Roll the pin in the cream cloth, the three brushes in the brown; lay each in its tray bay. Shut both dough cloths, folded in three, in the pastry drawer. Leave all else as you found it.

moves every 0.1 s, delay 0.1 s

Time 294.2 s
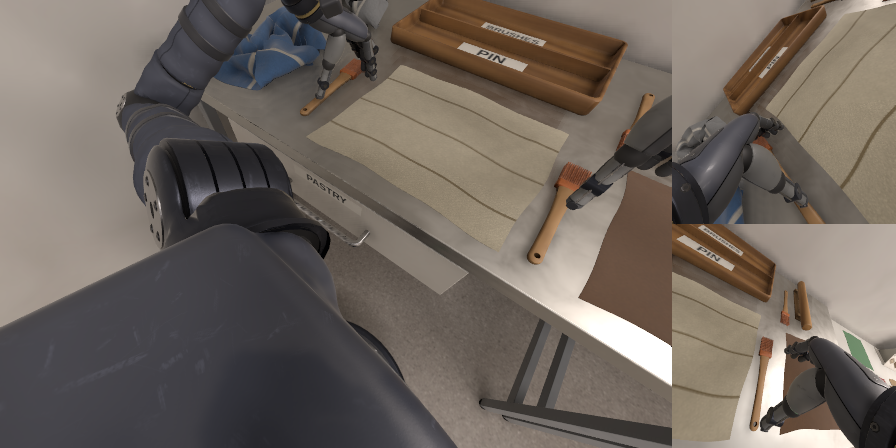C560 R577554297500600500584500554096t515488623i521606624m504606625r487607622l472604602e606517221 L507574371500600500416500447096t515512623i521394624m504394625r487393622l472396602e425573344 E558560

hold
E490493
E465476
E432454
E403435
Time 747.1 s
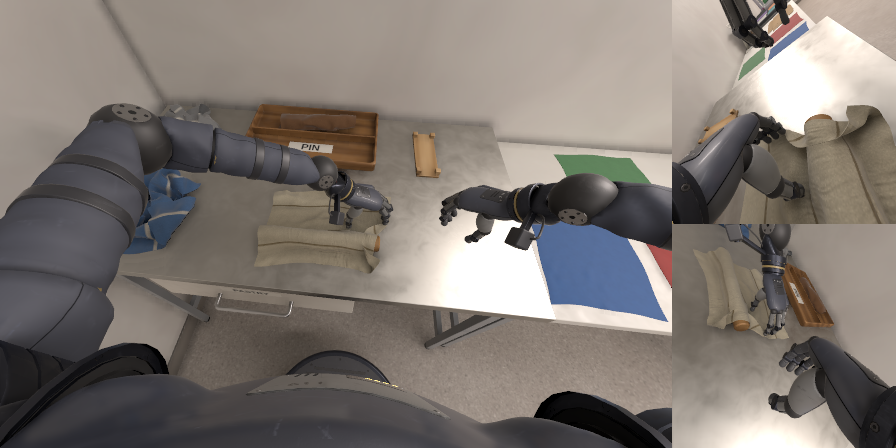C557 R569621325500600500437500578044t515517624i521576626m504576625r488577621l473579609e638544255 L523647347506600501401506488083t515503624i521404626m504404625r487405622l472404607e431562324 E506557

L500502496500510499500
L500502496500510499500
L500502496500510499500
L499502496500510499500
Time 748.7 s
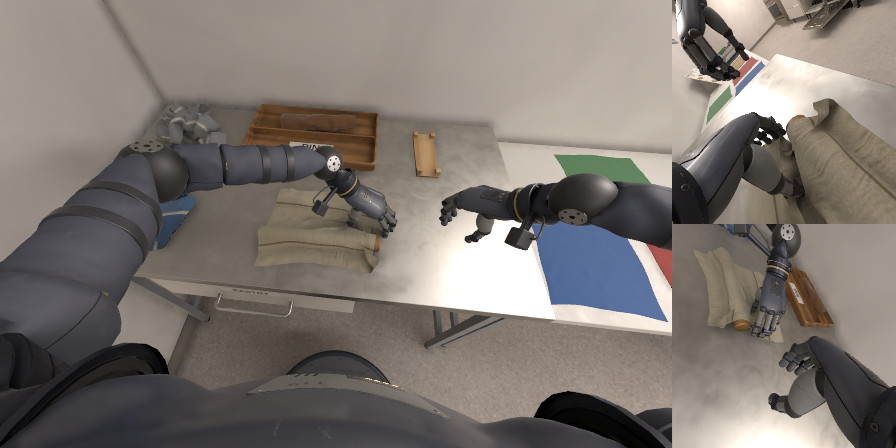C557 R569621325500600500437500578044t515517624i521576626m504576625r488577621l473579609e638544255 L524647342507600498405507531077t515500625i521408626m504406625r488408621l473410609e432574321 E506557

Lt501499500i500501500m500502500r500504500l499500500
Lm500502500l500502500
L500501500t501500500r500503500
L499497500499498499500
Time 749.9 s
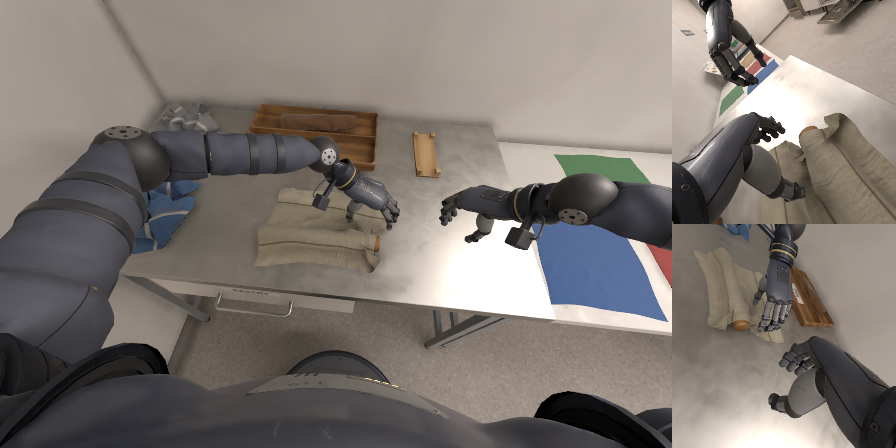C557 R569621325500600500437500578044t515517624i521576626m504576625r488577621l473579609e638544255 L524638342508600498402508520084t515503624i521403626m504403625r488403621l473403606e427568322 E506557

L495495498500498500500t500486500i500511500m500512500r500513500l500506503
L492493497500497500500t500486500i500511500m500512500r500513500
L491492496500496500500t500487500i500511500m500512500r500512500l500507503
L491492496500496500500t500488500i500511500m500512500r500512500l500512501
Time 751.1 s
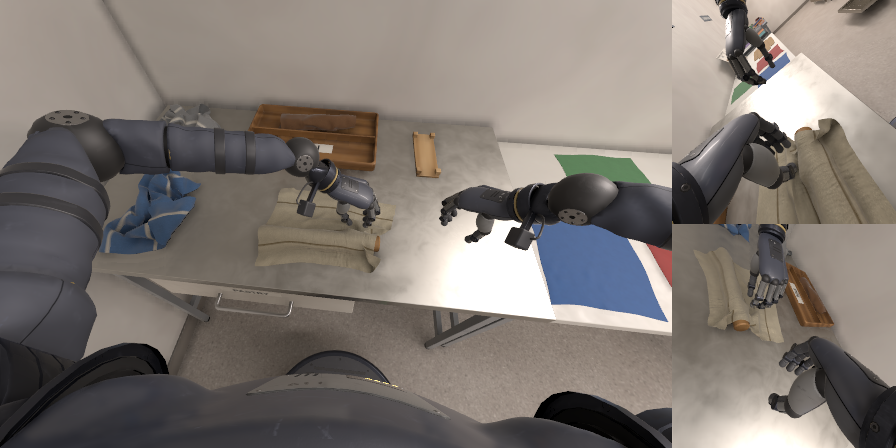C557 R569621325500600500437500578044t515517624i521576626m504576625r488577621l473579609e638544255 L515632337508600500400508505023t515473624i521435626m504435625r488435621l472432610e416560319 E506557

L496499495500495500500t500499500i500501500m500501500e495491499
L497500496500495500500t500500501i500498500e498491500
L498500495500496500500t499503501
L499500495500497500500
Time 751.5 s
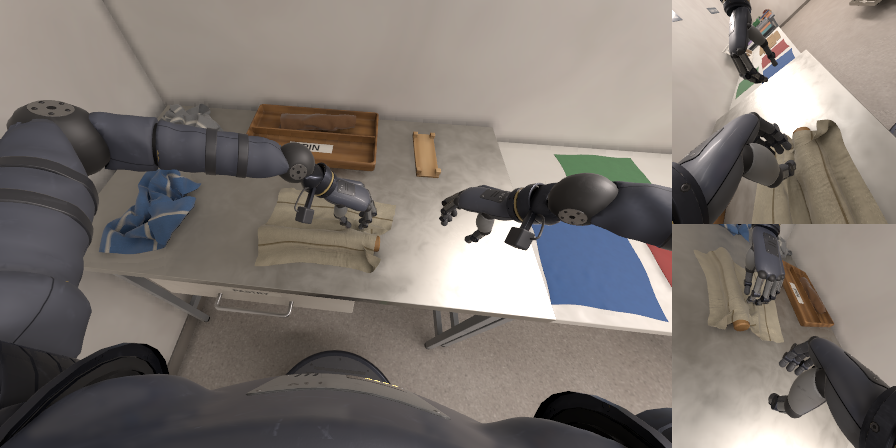C557 R569621325500600500437500578044t515517624i521576626m504576625r488577621l473579609e638544255 L513632335509600500400509498018t515470624i521437625m504436625r488435621l472433610e414556319 E506557

L499502494
L499504494
L499506495
L499506496
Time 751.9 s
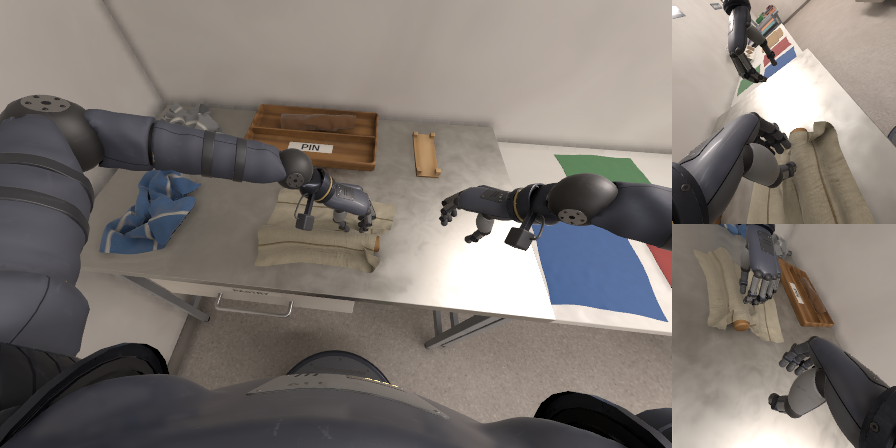C557 R569621325500600500437500578044t515517624i521576626m504576625r488577621l473579609e638544255 L513633333509600500400509495020t515471624i521436625m504436625r488435621l472433610e413555319 E506557

L500505497
L500503498
hold
hold
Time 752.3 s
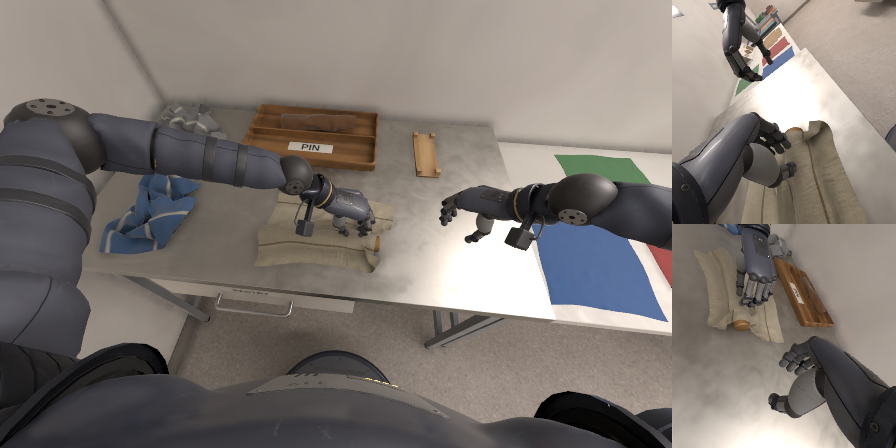C557 R569621325500600500437500578044t515517624i521576626m504576625r488577621l473579609e638544255 L513635332509600500400509495020t515471624i521436625m504436625r488435621l472433610e413556319 E506557

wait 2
L500501500
hold
L500502500
L500502500
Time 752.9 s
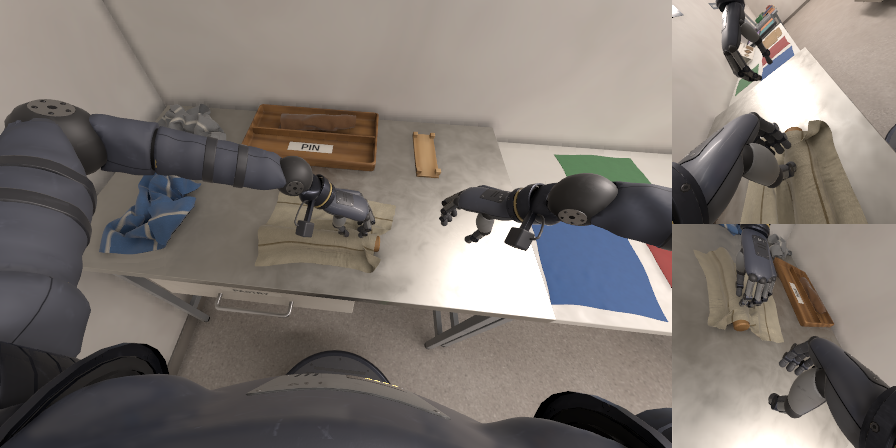C557 R569621325500600500437500578044t515517624i521576626m504576625r488577621l473579609e638544255 L513635332509600500400509495020t515471624i521436625m504436625r488435621l472433610e413556319 E506557

L500502500
hold
L500501500
L500501500
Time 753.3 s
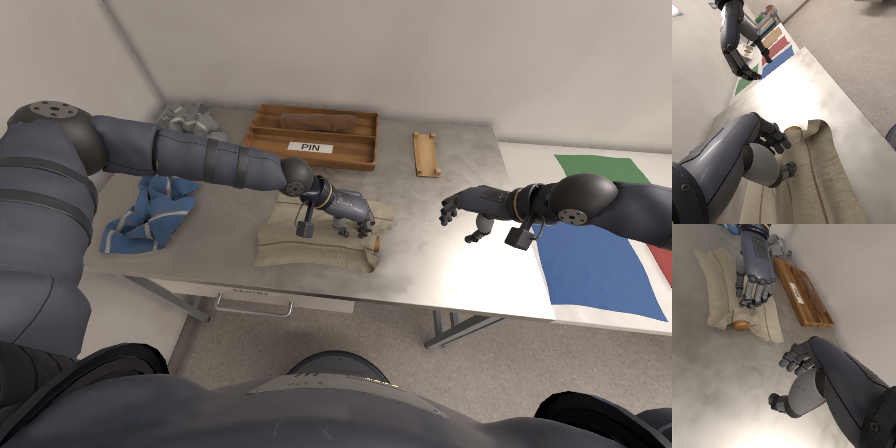C557 R569621325500600500437500578044t515517624i521576626m504576625r488577621l473579609e638544255 L513636332509600500400509495020t515471624i521436625m504436625r488435621l472433610e414557319 E506557

L500501500
hold
L500501499
hold
hold
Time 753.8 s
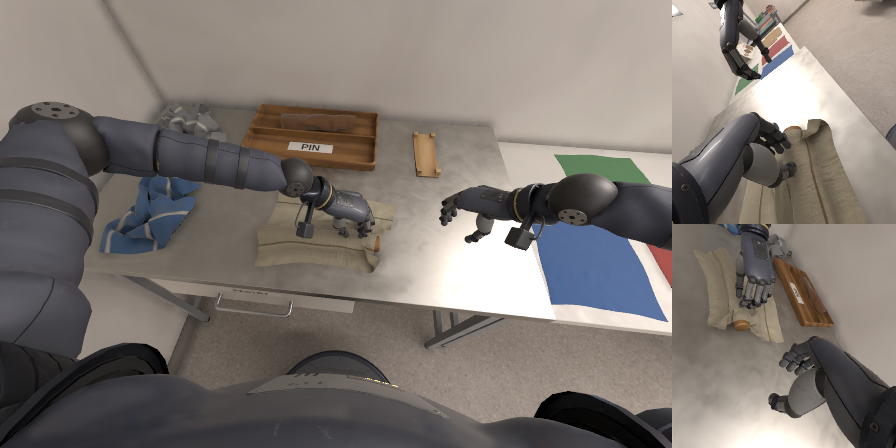C557 R569621325500600500437500578044t515517624i521576626m504576625r488577621l473579609e638544255 L513636332509600500400509495020t515471624i521436625m504436625r488435621l472433610e414557319 E506557

L500500500
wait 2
L500501500t500508500i500492500m500491500r500492500l500492500
L501502500t500516500i500483500m500484500r500486500l500485500
L502502500t500523500i500477500m500478500r500479500l499480500
L502502500500500501500t500528500i500474500m500475500r500475500l500480497
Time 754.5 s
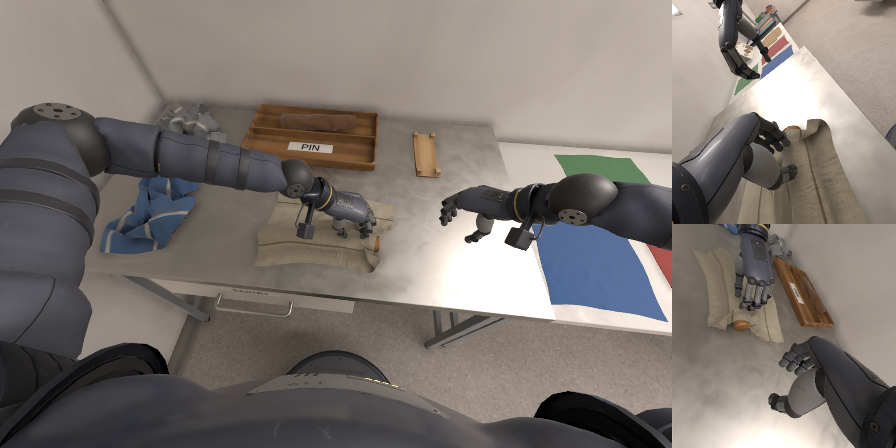C557 R569621325500600500437500578044t515517624i521576626m504576625r488577621l473579609e638544255 L513637332509600500400509495034t515477624i521428626m504428625r488428622l472425610e414558319 E506557

L502502500t501532497i500481500m500480500r500481500l501484495
L501503500500501501500t501528496m500485500r500487499
L501503500t502520495i500494500r500492500l500493497
L502501500500501500500t501508497l499495497
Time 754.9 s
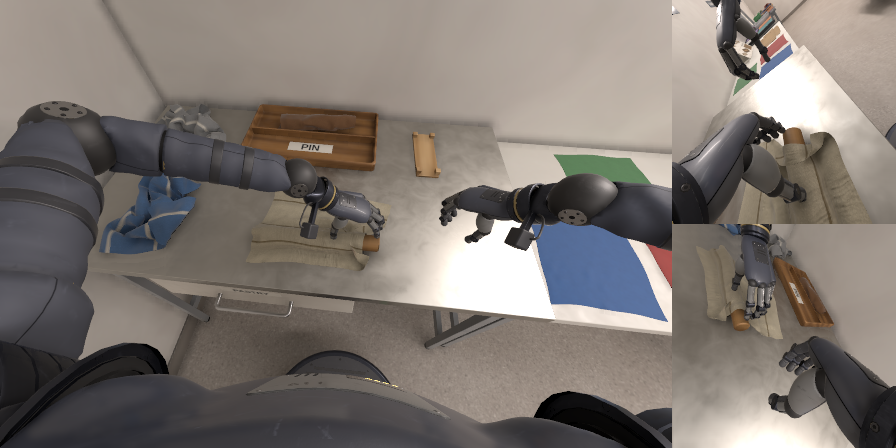C557 R569621325500600500437500578044t515517624i521576626m504576625r488577621l473579609e638544255 L514637332507600500400507496095t515511623i521401626m504401626r487402622l473404607e416557320 E506557

L503500500t500500499l499496498
L503501500500501500500t499492503
L503502500t499491504
L503502499500501501500t502492504
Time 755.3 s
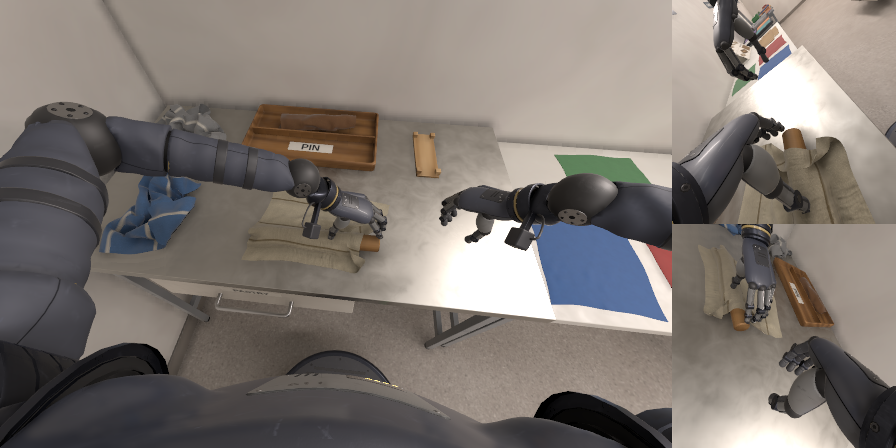C557 R569621325500600500437500578044t515517624i521576626m504576625r488577621l473579609e638544255 L515638332507600500400507497096t516517621i521398625m504398626r487397622l472401605e417558320 E506557

L503503500t499490503
L503502500t499491503
L503502500500501500500t497490503
L503502500
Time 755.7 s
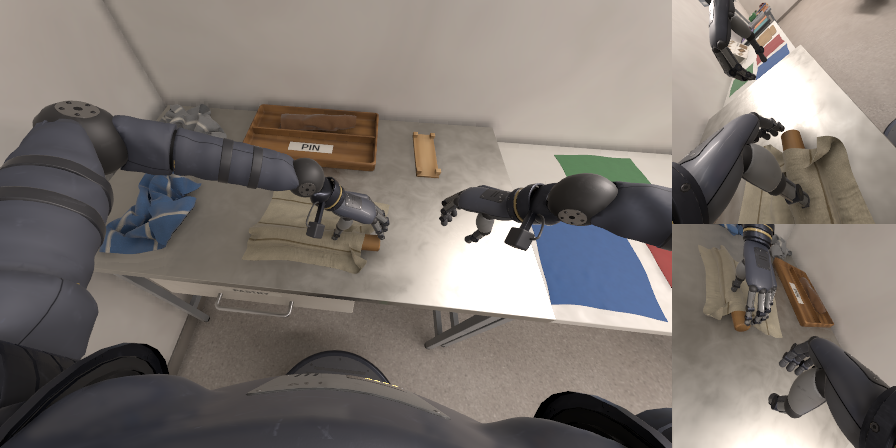C557 R569621325500600500437500578044t515517624i521576626m504576625r488577621l473579609e638544255 L517638332505600500400505498096t517513623i521398625m504398626r487397622l472400605e419558321 E506557

L503502500t498490503
L503502500500501500500t498491502
L503502500
L504502500t499492502
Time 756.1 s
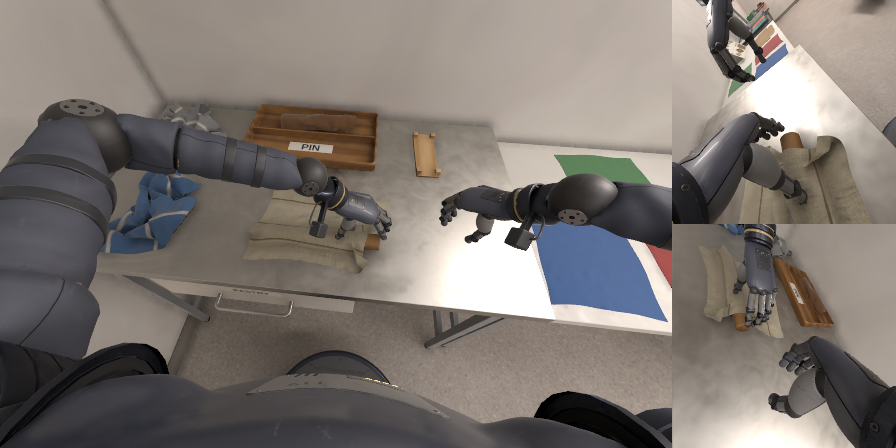C557 R569621325500600500437500578044t515517624i521576626m504576625r488577621l473579609e638544255 L518638332504600500400504499095t515508624i521398625m504398626r487397622l472400605e420558322 E506557

L504502500500501499500
L503502499500501500500t498496501
L503501499500501500500t499497500
L503501500
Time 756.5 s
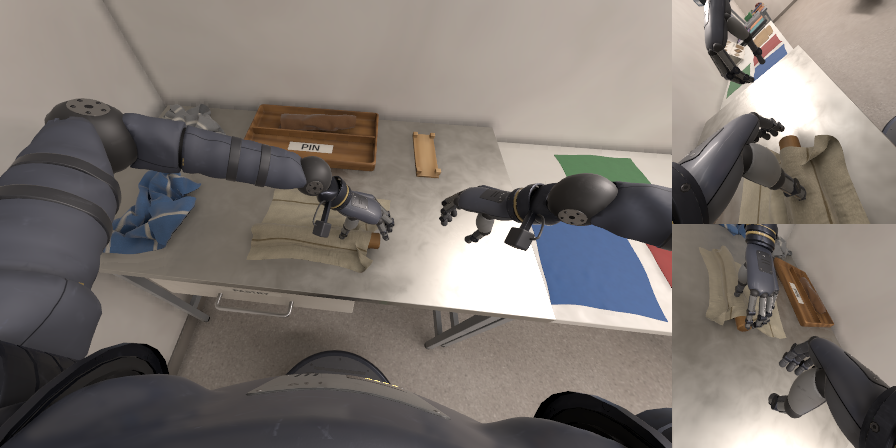C557 R569621325500600500437500578044t515517624i521576626m504576625r488577621l473579609e638544255 L519638331504600500400504500092t515505625i521398625m504398626r487397622l472400605e422558322 E506557

L503502500500501500500t500498500
L503502500t500499500
L503502500500501500500t499500500
L503502500t499500500
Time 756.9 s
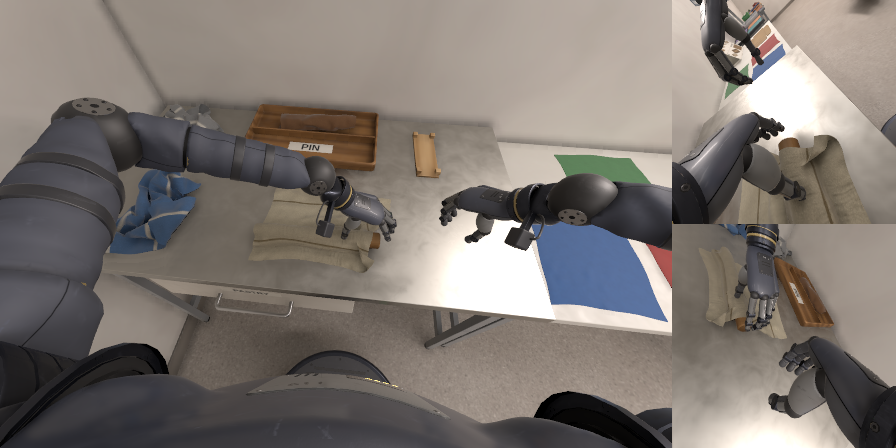C557 R569621325500600500437500578044t515517624i521576626m504576625r488577621l473579609e638544255 L520638331503600500400503501092t515505625i521398625m504398626r487397622l472400605e423558322 E506557

L503501500500501500500
L503502500t500499501
L502502500500501500500
Lt500498501
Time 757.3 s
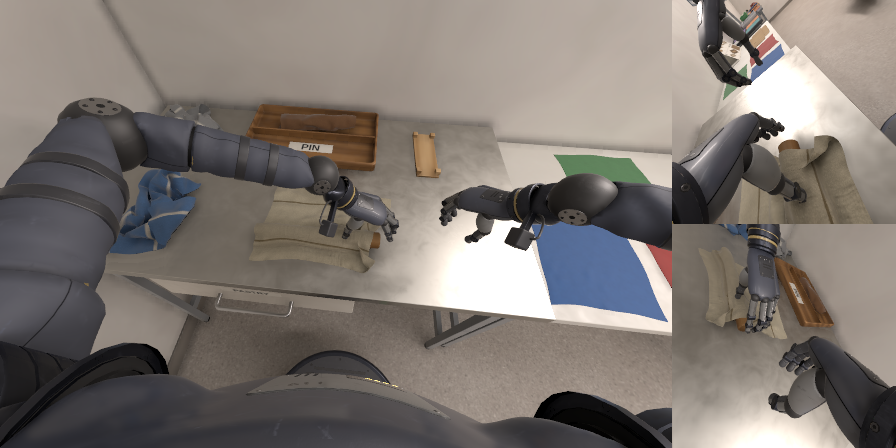C557 R569621325500600500437500578044t515517624i521576626m504576625r488577621l473579609e638544255 L522638331502600500400502502095t515508624i521398625m504398626r487397622l472400605e425558323 E506557

L500501500
hold
Lt498498500
hold
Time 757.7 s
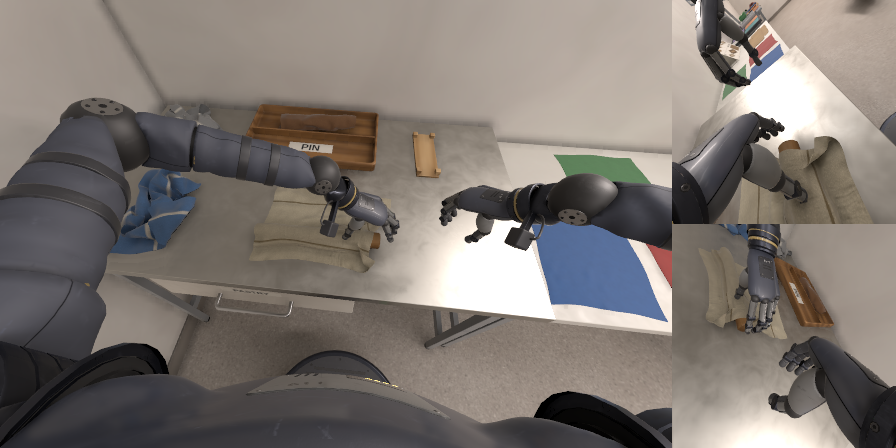C557 R569621325500600500437500578044t515517624i521576626m504576625r488577621l473579609e638544255 L522638331502600500400502503095t516508624i521398625m504398626r487397622l472400605e425558323 E506557

hold
R497500503 L500491500t499491500i500508500m500507499r500508500l500507503
R494500507e497501510 L500481500t500486501i500512500m500511500r500511500l500511504
R492500511500501499500e496503514 L498478501500497500500t500488500i500510500m500512500r500511500l500511504
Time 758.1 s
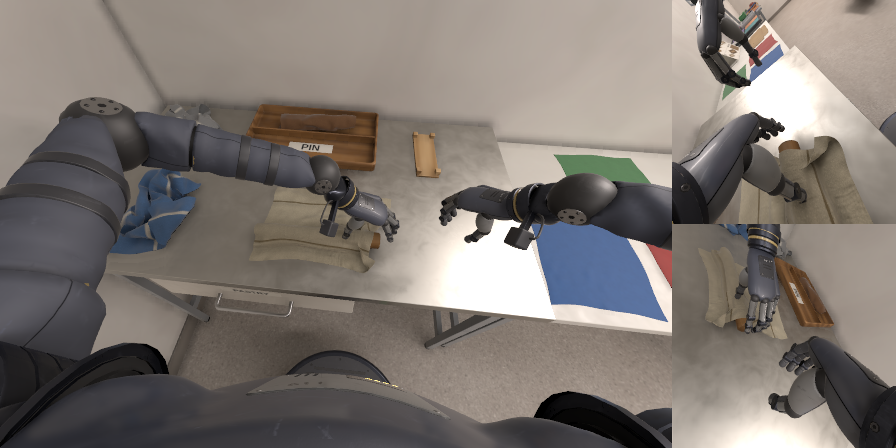C557 R568621325500600500437500578044t515517624i521576626m504576625r488577621l473579609e638544256 L522637331502600500400502503090t515505624i521400626m504400625r487399622l472402606e425557323 E506557

R490500512500502497500e495502517 L494480503501493502500t500489500i500510500m500512500r500511500l500513501
R490500512500502496500 L485484506502490503500t500489500i500511500m500512500r500511500
R490500511500502496500 L476487510502489504500t500489500i500510500m500512500r500511500
R490500511500502495500 L467490514502488504500t500497500i500504500m500505500r500505500
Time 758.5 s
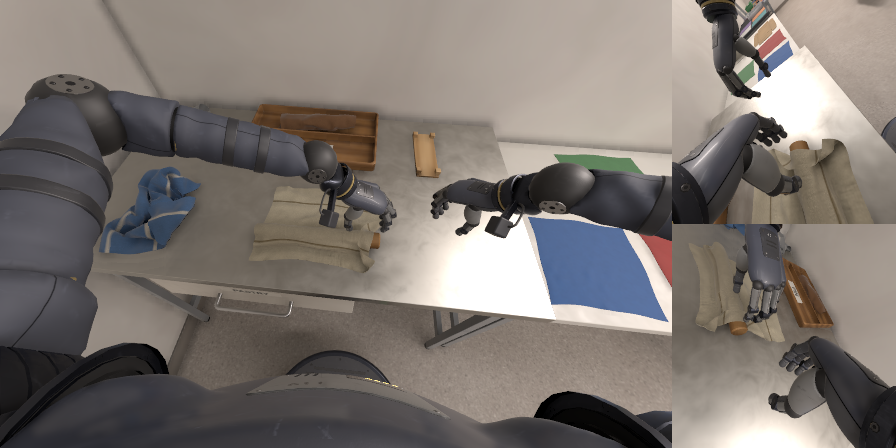C557 R564621330503600500438502579044t515517624i521576626m504576625r488577621l473579609e635544263 L519628332499600502400499494059t515490625i521416626m504416625r488415622l473421610e421550322 E506557

R491500510500502495500 L461492517502487504500t500498500i500505500m500504500r500505500e474485489
R491499510500502495500 L457494519503487504500i500502500m500501500
R490500511500502496500 L457496520503488505500t501489498i500507499m500504499
R489500511501502496500 L459498519502488505500t500498500i500503500m500501500
